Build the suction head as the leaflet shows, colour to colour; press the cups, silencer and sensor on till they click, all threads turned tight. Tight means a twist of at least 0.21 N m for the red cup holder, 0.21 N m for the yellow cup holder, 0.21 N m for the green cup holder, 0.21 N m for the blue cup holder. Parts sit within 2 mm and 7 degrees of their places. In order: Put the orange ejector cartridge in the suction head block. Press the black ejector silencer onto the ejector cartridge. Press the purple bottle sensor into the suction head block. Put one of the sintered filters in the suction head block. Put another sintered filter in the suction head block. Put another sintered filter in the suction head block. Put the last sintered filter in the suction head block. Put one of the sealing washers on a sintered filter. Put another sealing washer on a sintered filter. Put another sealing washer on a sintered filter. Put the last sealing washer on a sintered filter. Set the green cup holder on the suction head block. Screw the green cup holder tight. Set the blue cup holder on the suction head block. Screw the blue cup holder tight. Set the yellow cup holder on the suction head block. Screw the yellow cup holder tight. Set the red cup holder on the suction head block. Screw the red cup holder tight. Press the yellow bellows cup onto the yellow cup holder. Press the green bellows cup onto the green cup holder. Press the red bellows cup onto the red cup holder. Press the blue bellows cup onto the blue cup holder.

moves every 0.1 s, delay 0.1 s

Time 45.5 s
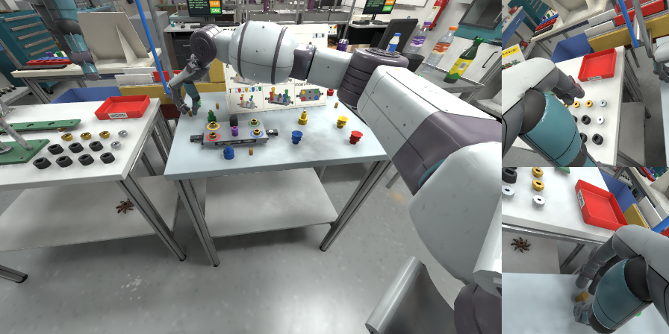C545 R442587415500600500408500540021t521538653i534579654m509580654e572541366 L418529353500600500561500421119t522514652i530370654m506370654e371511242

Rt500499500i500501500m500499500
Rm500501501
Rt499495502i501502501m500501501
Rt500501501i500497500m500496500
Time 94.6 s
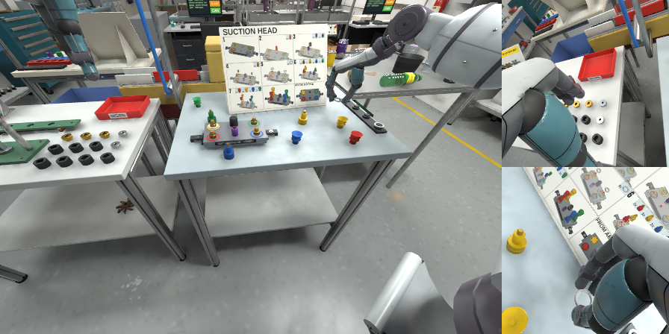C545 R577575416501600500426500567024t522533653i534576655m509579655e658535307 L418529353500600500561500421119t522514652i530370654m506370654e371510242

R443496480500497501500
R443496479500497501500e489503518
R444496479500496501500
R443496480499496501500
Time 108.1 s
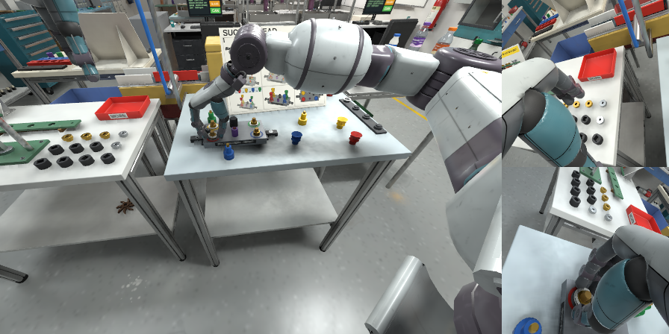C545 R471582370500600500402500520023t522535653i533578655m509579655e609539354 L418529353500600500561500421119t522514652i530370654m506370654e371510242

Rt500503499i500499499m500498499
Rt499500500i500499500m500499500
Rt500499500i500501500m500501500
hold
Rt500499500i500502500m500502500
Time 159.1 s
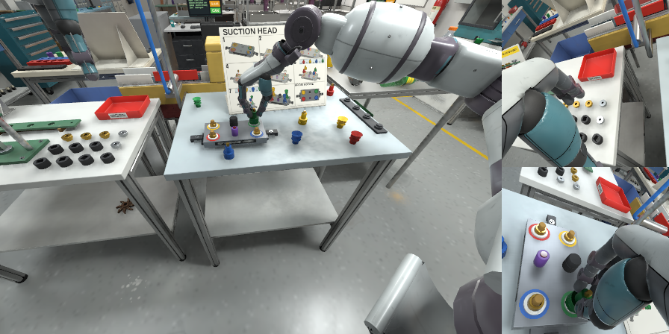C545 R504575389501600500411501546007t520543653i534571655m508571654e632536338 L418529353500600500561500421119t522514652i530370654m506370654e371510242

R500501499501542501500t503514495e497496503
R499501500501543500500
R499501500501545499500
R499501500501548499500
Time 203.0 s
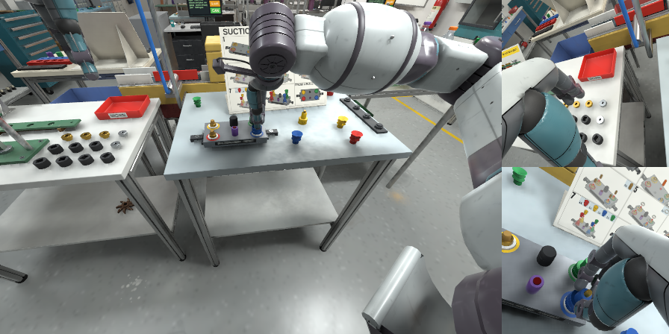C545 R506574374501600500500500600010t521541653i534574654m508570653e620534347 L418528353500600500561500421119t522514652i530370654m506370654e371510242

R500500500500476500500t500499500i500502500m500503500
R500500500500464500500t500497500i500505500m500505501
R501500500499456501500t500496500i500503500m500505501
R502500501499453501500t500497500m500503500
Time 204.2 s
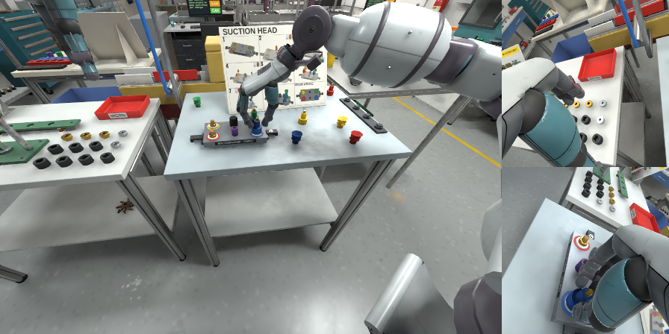C545 R506575374501600501400501492022t521537653i534579654m509579654e634536336 L418529353500600500561500421119t522514652i530370654m506370654e371510242

R499501500498450499500
R499501501498447499500e459500531
R498500501498445499500
R498499500499445499500
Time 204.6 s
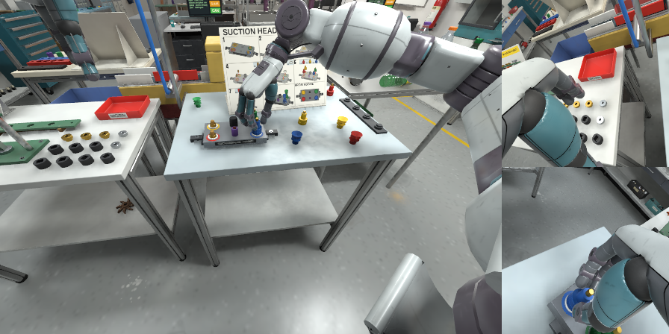C545 R506575375499600501430500429022t521537653i534579654m509579654e620536347 L418529353500600500561500421119t522514652i530370654m506370654e371510242

R498499499499449498500e451500528
R498499500499456498500
R499499500499473498500
hold
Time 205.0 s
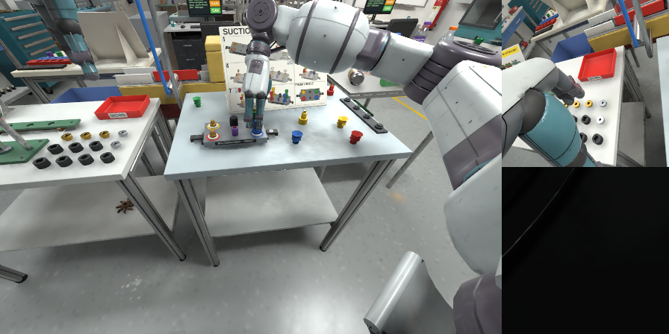C545 R506574375499600500480499402022t521537653i534579654m509579654e605536356 L418529353500600500561500421119t522514652i530370654m506370654e371510242

hold
hold
Rt500501500
R499500500t500505500i500497500m500497500
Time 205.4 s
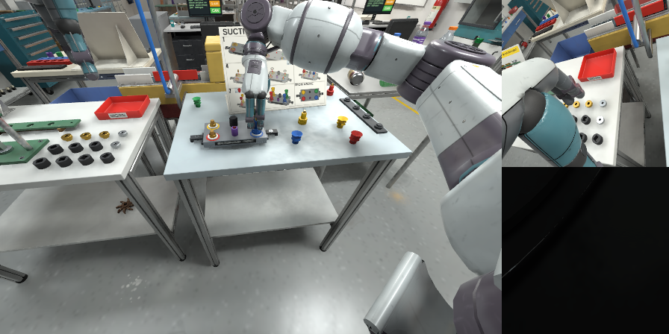C545 R506574375500600500482500402022t521537653i534579654m509579654e604536356 L418529353500600500561500421119t522514652i530370654m506370654e371510242

Rt500506500i500496500m500495500
Ri500496500
Rt500500499i500496500m500495500
Rt500500499i500496500m500496500
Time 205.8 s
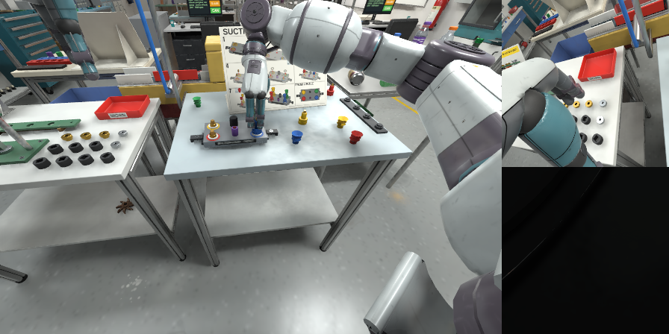C545 R505574375500600500481500402013t521541654i534575654m509574654e604536356 L418529353500600500561500421119t522514652i530370654m506370654e371510242

Rt500501499i500498500m500499500
Rt501512497i499497499m500497498
Rt502520494i498494497m499494496
Rt502523493i498492497m499492496
Rt503522493i498491497m499492496
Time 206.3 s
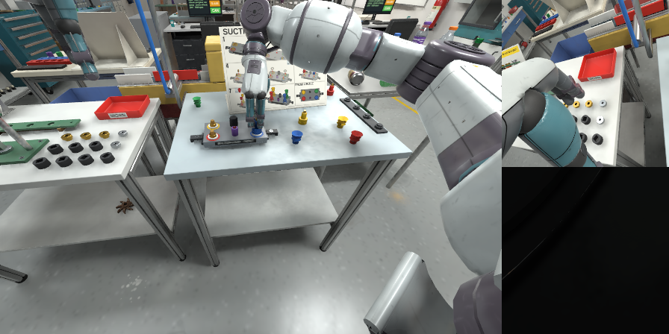C545 R506574375500600500481500402008t521544652i533573654m508572653e604536356 L418529353500600500561500421119t522514652i530370654m506370654e371510242

R500499499501511500500t503524491i498490496m500491496
R499499499501528500500t503525490i498488495m500490495
R500499498501544500500m500491496e539497480
R500499498500553501500t503524491i498488496
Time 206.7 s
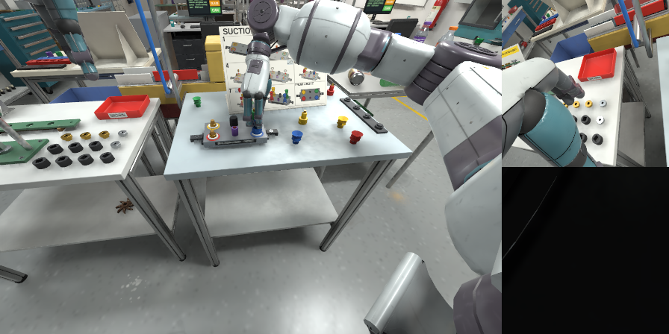C545 R506574375502600501451501413007t521545652i534573654m509571653e611536352 L418528353500600500561500421119t522514652i530370654m506370654e371510242

R500499498500556501500i498489496
R500499498501556502500
R500499498501554502500t502523492m500492497
R500499498501550502500t502522492i497490497m500493497
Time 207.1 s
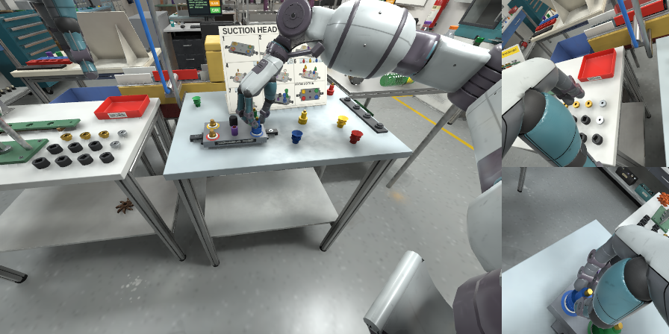C545 R506574374502600500404502471007t521544653i534573654m509571653e629536340 L418528353500600500561500421119t522514652i530370654m506370654e371510242

R499499498500546502500t502521492i498491497
R499499498501544502500t502520493m499493497
R498499499501543501500m499494497
R498499499501543501500t502519493i498492497
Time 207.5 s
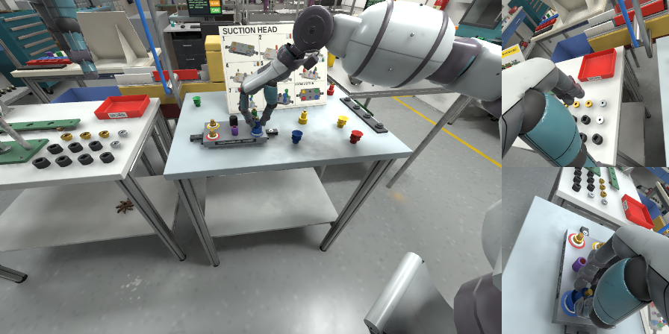C545 R506574374501600500405501531007t521544653i534573654m508571653e637536333 L418528353500600500561500421119t522514652i530370654m506370654e371510242

R498500499501543501500e500497501
R498500500501543501500
R498499500501544500500
R498500500501547500500e475497523
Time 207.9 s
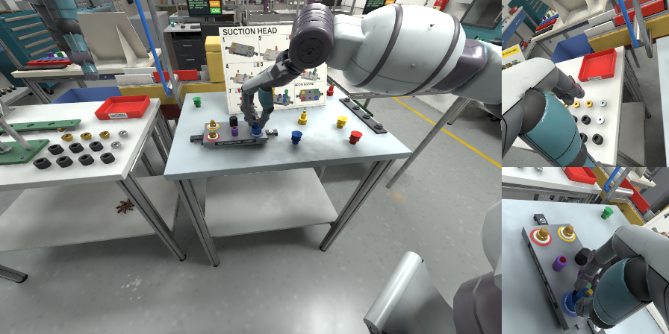C545 R506575374500600499439501579007t521545652i534573654m508571653e635536335 L418529353500600500561500421119t522514652i530370654m506370654e370510242

R498500501501549500500t503520493i498491497
R498499501501549499500
R498499501501542499500t503521492m500493497e456497531
R498499501501526498500
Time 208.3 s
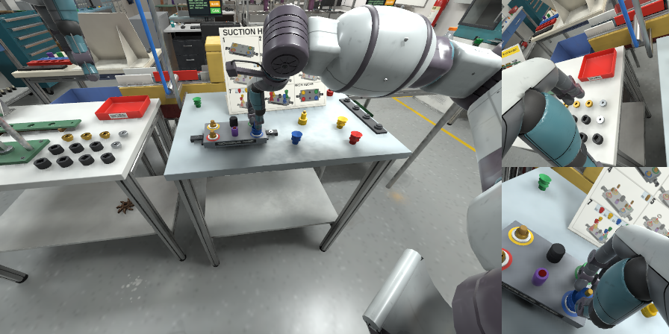C545 R506575374499600499498501600007t520545652i534573654m508571653e622535346 L418529353500600500561500421119t522514652i530370654m506370654e371510242

hold
R499499501501502499500
hold
hold
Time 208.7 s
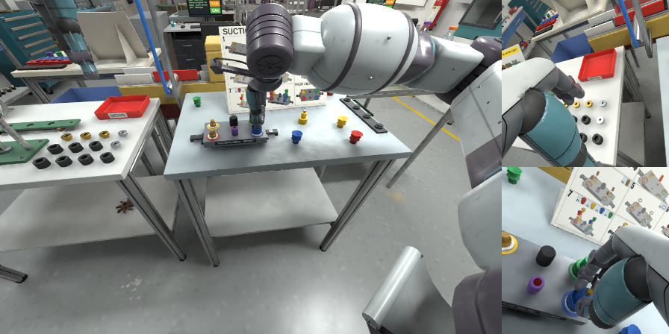C545 R505575373500600500507500600007t520545652i534573654m508571653e618534348 L418528353500600500561500421119t522514652i530370654m506370654e371510242

R500499502500499500500t504519494m500494498
R500499502500498500500t502508498i499496499m500497499
R500499502500497500500t500500499i500501500m500501500
R499499501500495500500t500500499
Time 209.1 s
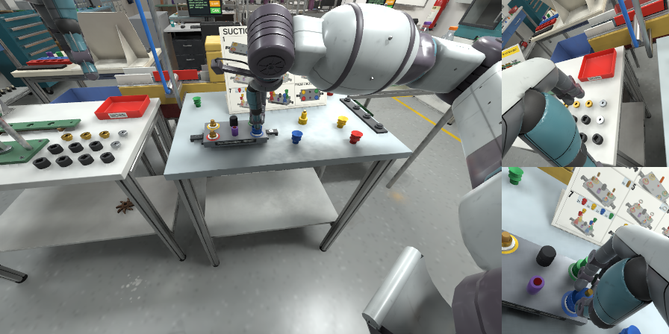C545 R506575374500600500505500600009t520543653i534573654m508572653e619534348 L418528353500600500561500421119t522514652i530370654m506370654e371510242

R499500501500493500500t500500499i500501500
R500499501500488500500i500501500m500502500
R500499501500476500500t500499500i500502500m500503500
R501499501500464500500t500498500i500504500m500505500
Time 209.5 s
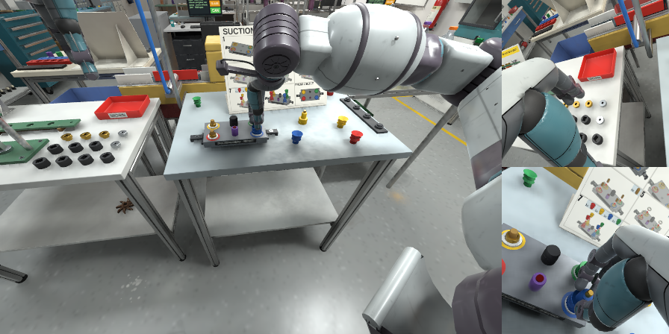C545 R506574374501600500487500599013t520541652i534575654m508574653e624534344 L418529353500600500561500421119t522514652i530370654m506370654e371510242

R501500501500456500500t500498500i500502500
R502500500499453501500t500498500i500501500m500502500
R501500501499453501500
R501500501499455501500i500501500
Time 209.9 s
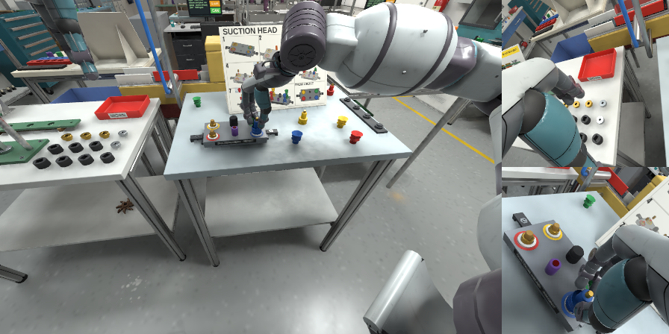C545 R506574374502600500431501573018t520539652i534577654m508577653e635535335 L418528353500600500561500421119t522514652i530370654m506370654e371510242

R500500502499457501500t501499501m501501501
R501500502499458502500t501498501
R500501501499457501500i500501501m501501501e496499505
R500500501499457501500
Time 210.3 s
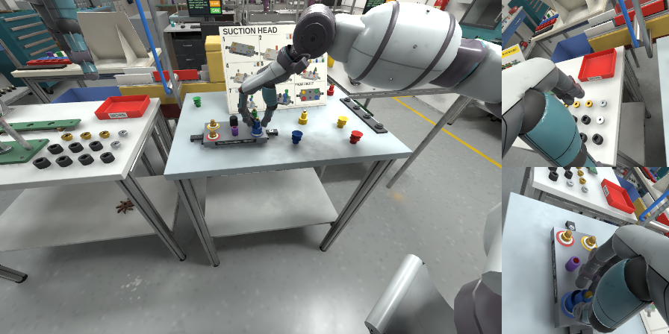C545 R506574374501600501403501522021t521537653i534578654m509579654e637536334 L418529353500600500561500421119t522514652i530370654m506370654e371510242

R499500501498455500500m500501500
R500501501498454499500e475498523
R499501501498450499500
R499499501499446499500
